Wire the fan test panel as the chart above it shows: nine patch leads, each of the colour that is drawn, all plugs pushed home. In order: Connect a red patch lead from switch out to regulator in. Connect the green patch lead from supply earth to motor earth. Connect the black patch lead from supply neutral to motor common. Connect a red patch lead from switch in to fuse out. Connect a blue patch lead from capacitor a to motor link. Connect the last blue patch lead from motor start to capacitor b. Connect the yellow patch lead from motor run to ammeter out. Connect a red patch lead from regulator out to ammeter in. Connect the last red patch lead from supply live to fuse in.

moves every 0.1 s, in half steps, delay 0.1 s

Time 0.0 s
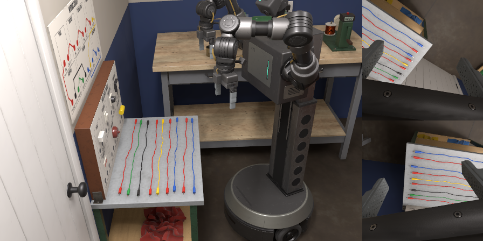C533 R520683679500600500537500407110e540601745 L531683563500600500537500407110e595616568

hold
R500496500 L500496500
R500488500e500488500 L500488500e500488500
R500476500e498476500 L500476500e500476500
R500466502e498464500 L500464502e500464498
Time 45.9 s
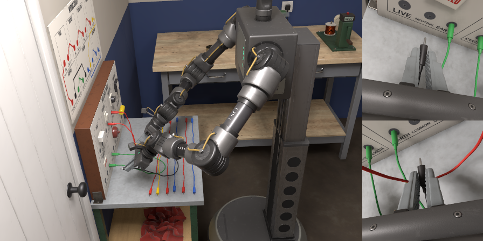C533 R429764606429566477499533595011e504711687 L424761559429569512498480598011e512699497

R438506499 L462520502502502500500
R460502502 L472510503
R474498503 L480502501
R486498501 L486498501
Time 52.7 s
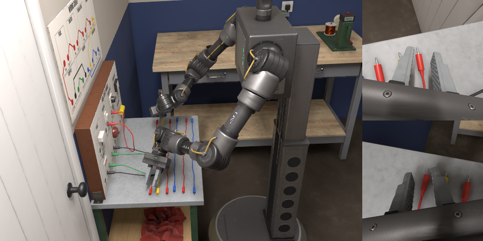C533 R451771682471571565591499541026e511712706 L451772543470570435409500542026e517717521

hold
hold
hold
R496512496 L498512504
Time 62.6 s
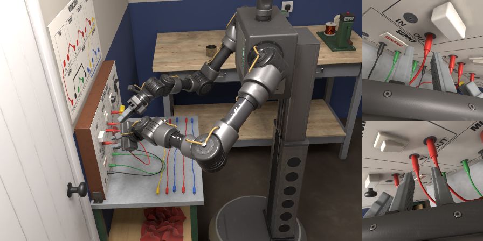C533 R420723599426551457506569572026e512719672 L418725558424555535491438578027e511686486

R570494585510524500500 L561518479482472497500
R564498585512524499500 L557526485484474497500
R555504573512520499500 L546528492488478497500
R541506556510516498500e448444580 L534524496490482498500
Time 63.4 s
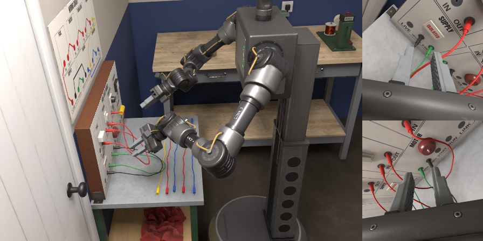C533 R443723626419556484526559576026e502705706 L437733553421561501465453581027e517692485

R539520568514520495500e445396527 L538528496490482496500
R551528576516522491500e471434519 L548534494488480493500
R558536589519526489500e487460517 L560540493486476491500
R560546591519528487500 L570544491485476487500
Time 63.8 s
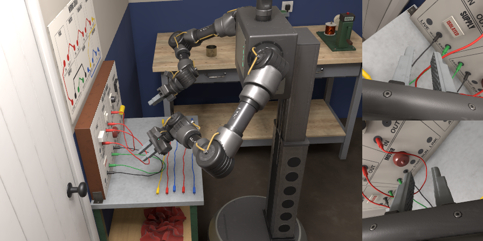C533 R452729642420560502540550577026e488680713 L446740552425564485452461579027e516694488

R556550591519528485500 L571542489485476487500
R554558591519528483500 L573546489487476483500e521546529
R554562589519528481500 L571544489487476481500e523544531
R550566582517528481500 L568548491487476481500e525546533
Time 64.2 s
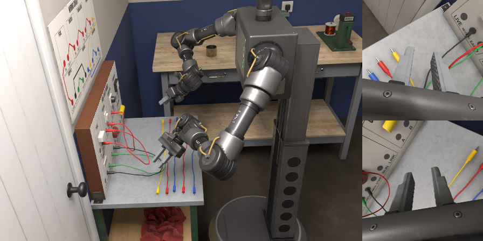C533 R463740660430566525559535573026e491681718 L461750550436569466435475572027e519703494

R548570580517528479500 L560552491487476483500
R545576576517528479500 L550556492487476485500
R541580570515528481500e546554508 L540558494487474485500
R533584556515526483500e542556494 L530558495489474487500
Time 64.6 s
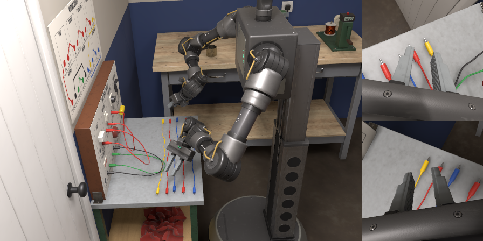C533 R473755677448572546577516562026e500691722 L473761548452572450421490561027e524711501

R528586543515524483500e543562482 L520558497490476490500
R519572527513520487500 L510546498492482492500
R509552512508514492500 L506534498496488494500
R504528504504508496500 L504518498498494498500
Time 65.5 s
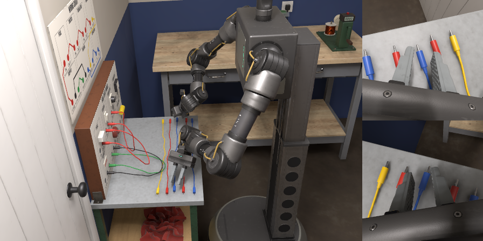C533 R479774686467571562588500548026e511707718 L477773547467571437412500547027e526719512

R498506498500502500500 L498506500500498500500
R496516496500506500500 L494516502500492500500
R494524494500510500500 L492526502500490500500
R494526496500510500500 L492528502500490500500
R496522498 L496524502
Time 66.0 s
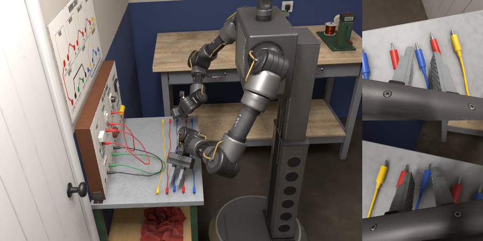C533 R478777685469571563590500544026e512709715 L476776547470571436410500543027e525720514

R500516498500502502500 L500516502500498500500
R500510498 L502510502
R500506500500500500500 L500508500
R500504500
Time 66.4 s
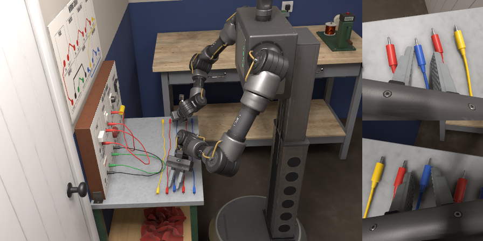C533 R477780684470571564591501541026e514712713 L476780547472570435409500540027e525721516

R500504500 L500502500
hold
hold
R500502500500500500473 L500502500500500500473
hold
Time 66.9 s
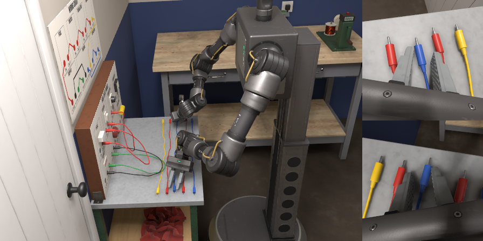C533 R477781685471570565591500541026e514712712 L476781547471570435409500540027e525721516

hold
hold
hold
hold
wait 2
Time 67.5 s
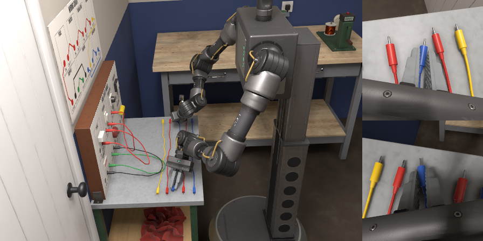C533 R477781684471570565591500541011e514712712 L476781547471570435409500540010e525721517

R498486496496496504500 L497484514504506500500
R494468492494490506500 L497464532508514500500
R486452489492484510500e471458529 L493452560510522502500
R482448489487480511500e468452533 L492452584512528505500
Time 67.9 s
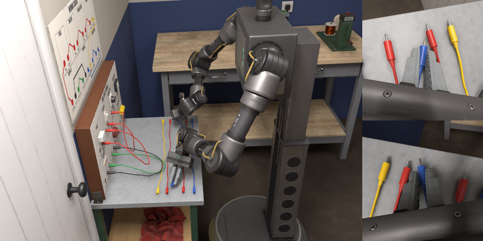C533 R476777683466571561589504546011e512710715 L475776552467573440411498546010e525720516

R472448491485478511500 L491456602512534505500
R466456490486476509500 L491466608512536505500
R462462490486474509500 L489472612514536507500
R460466492485474511500 L491476614514534507500
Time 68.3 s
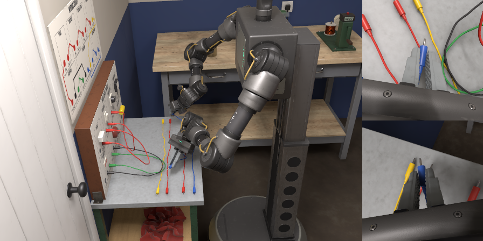C533 R471766681451574546579516559011e507700722 L473768573451576456426490566010e520719521

R458470492483474511500 L491480614514534505500
R458474492484474509500 L491482612514534505500
R462480494486478507500 L491484602514532505500
R466484492488480509500 L492488588512528503500
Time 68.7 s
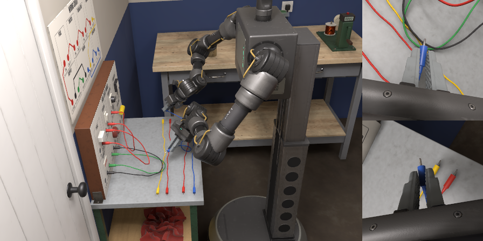C533 R462760679439574528566528570011e512698731 L471763597440577477445480581010e514718531

R468486491490480510500 L490490578510524500500
R468488495492482510500 L491490576510524502500
R470490501492484508500 L491490574512524503500
R468490505492482510500e582542494 L489490576512524503500
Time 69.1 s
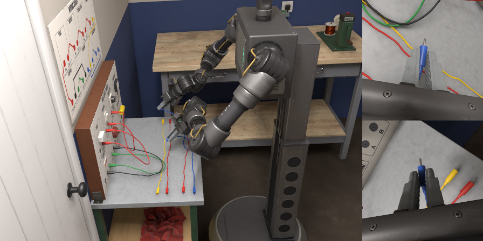C533 R455757677432572514554537575011e531710733 L469761614436576494460473588010e510716539

R464494502490480510500e560526497 L484490587514526503500
R458494500487476511500e538512502 L475490599516530505500
R456498498485474511500 L468492597518530505500e466468532
R456500498483474511500 L458496582520526507500e465466522
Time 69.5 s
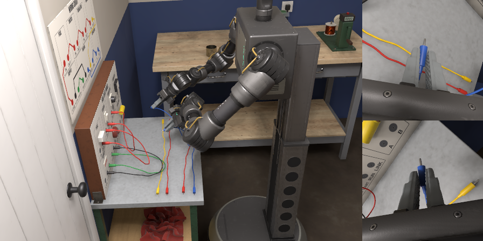C533 R447755678426567497539546579011e544716732 L465759633435574515479464591010e504712547

R456504494484476509500 L450502550520516509500e461460510
R452506490482476509500 L439508521522508511500e460458498
R451510484482476509500 L420514504525502513500e468464493
R451518476482476507500 L402516498529500515500
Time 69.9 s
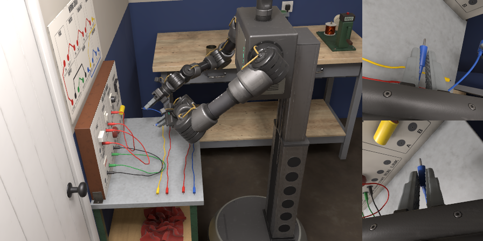C533 R437756676423559476521559578011e542714734 L454760643432566532491450586010e497704551

R449526468480478507500 L392514495531500513500
R448532460478478505500 L390514495532502511500
R446536455478480503500 L392518497530504505500
R444536457480484503500 L398520497528506503500
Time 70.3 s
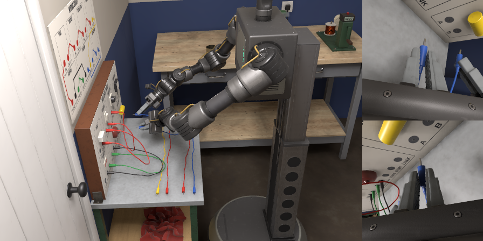C533 R426761669426550455505571571011e534714729 L431764643427552545497432573010e494701551

R451526468486488501500 L418514496518506501500
R459514480 L438508495510504500500
R470504493498498500500 L458502496
R480502499 L474500497
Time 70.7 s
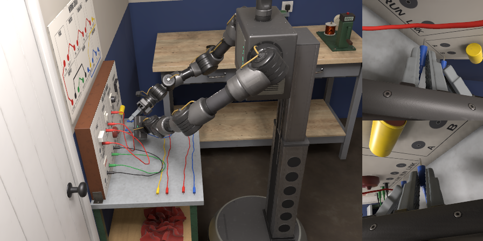C533 R416766663429545446499576565011e523714720 L415766643429545554500424564010e495701560

R486500501 L486498497
R490500500 L490500498
hold
L498500500
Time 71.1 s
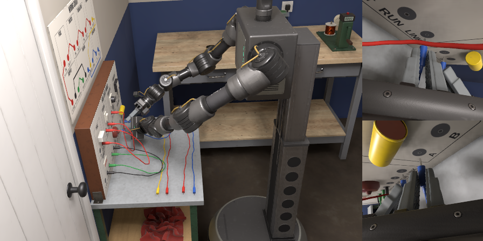C533 R413766663430545445499577564011e519713717 L412766642429545554500424565010e495701564

hold
hold
R500500500
hold
R496500500 L498500500
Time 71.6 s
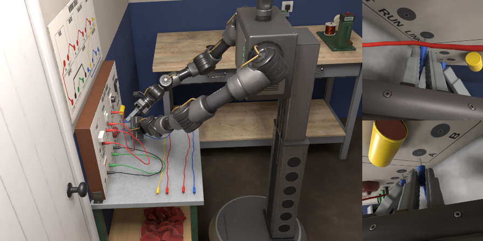C533 R413766663429545445499577564011e519713717 L412766642429545554500424565010e495701564

R492500502 L496498502
R488500501 L492496504
R486500501 L488498501
R484498499500498498500 L486500499
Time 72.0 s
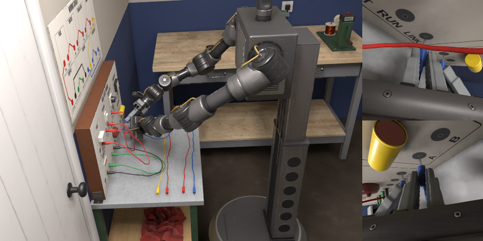C533 R411766663429545445499577564011e517713717 L411766643429545554500424564010e495700565

R484496499 L486500499
R480498501500498498500 L480500499
R476498503 L476498499
R476498503500500500500 L476500499
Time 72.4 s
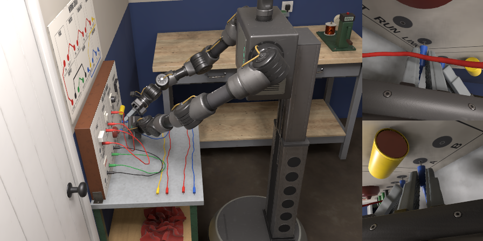C533 R409766663431546444499577564011e514711715 L409766643429546554500424564010e496700569

R476498501 L478500499
R476500501 L478500501
R478500499
R482502497 L484500501
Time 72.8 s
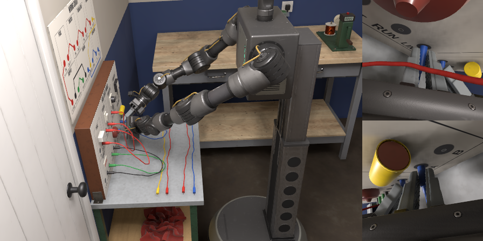C533 R407766663432547443499576565011e511709713 L407766643430546554500424565010e497699575

hold
hold
hold
R490500498 L490502502
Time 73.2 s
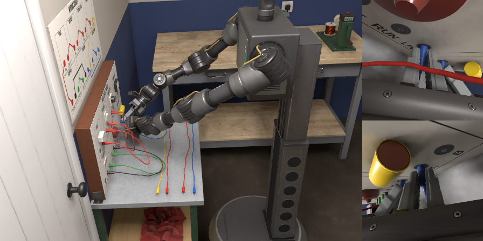C533 R407766663432547444499576565011e510709713 L407766643430546554500424565010e498699577

R498500498498500500516 L498502502500498500517
L500500500
R498500498 L500500500
hold
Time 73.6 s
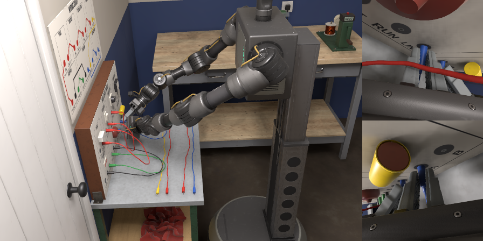C533 R407766663432547444500577564013e512710714 L407766643429546554500424565014e496699571

R502500500
L502500500
R504500502 L504500498
R510494506504502500500 L518492491
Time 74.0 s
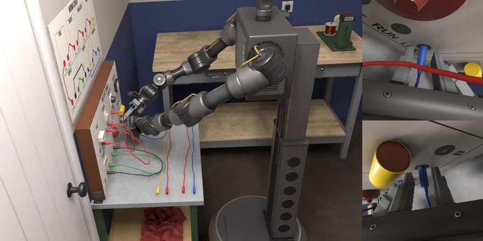C533 R407766663432547443499577564027e511710714 L407766643429546554500424565027e496699572

R519488513506504500500 L535480482498498500500
R531478521508508500500 L559472481494494502500
R545474526510510498500 L583466488492492504500
R555470531514512499500 L598468500486488503500
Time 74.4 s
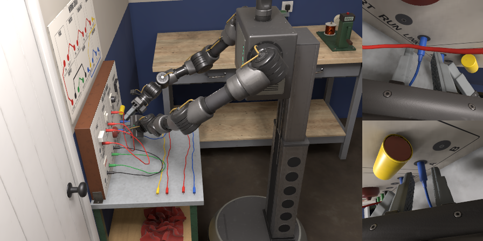C533 R411764666430549448502574567027e517711719 L414763640428547551498425566027e493699557

R563470531518514497500 L606472511482486501500
R563470525518516497500e558506539 L605478517482488497500
R561472519520518497500 L606482513482492493500
R560478511520518495500 L600486507484496489500
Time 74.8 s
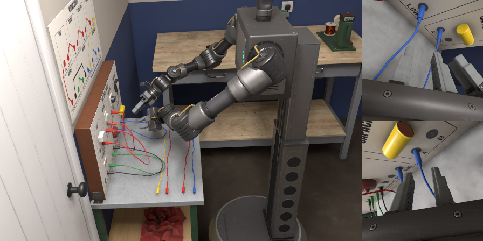C533 R423758672427556462511565575027e530712730 L435757641424551539493433574027e494701550

R558480509520518495500 L594490498487498485500
R558484505518518495500 L585492474487496485500
R558486505518520495500 L576496447485492485500
R558488503518520493500 L568500421483486487500
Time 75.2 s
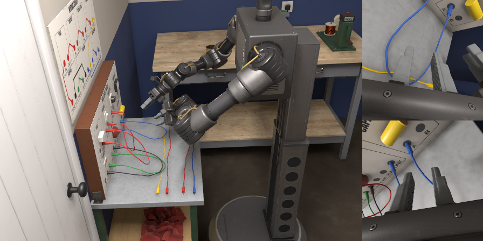C533 R436753674425563480523553581027e537713734 L455754640428562531485442580027e496704547

R558490503518520493500 L558502405482480489500
R552494502516518495500 L544504404484480493500
R548498502514516495500 L534506411486482495500
R542500504512514495500 L528504423488482495500
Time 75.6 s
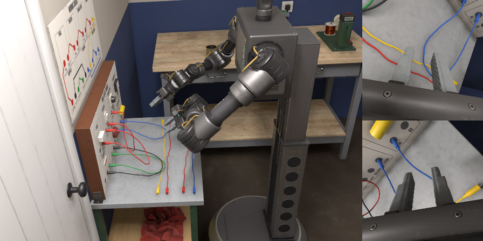C533 R448751675426567499537542583027e541714733 L468754622430570515471453583027e499706537

R532502503510510494500 L521504441490486496500
R524504503508508496500 L514504457492490496500
R518504495506506496500 L510504464494492498500
R518502503506506496500 L510502464496492498500
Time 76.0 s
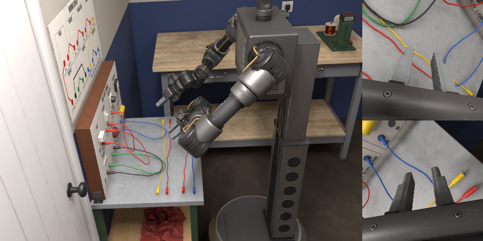C533 R456751675429570509544535583027e531707736 L472755609431573504462460583027e501706530

R520502501504506496500e394422487 L510502464496492498500
R520500505506508498500 L512502466494492498500
R530504507510510496500 L516504449492490498500
R545506514514516493500e416424462 L522504419488484495500
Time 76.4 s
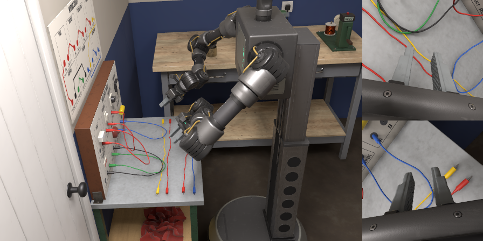C533 R461752676431571514549531581027e509691734 L474755602432574497457463582027e502707527

R561510513514520491500e455468468 L527506399486480493500
R572514509514520491500e485506475 L531508391486476493500
R572522511516520491500e507534482 L533512389484476493500
R570530511516522491500e525556485 L531516389482476491500
